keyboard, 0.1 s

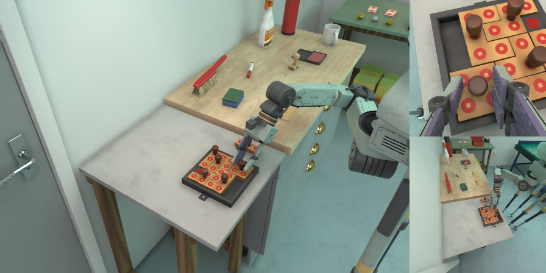R 123 794 830, -45 80 -40, -66 0 76, 34. Base. Camera 830, 0 64 77, 100 0 0

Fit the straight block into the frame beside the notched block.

> r7
